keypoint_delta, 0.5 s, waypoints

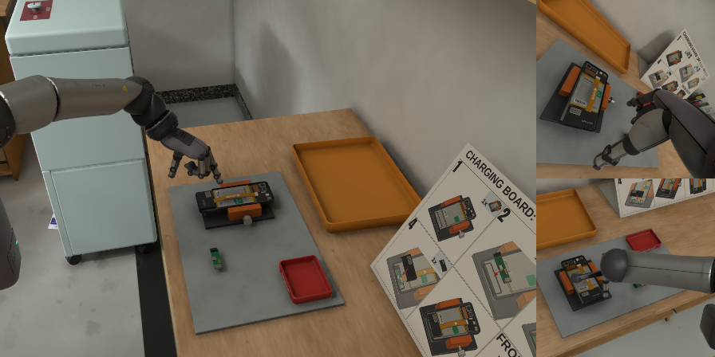R -139 628 884, 0 100 0, 98 0 -21, 61, tips 13 -10 103, 13 89 104, 5 37 64, -8 34 60. Base. Camera 1574, 1 58 81, 100 -1 0

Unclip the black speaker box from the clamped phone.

R498521519524502486486499513t500516492i500484491m500500499r500500496 B500500500
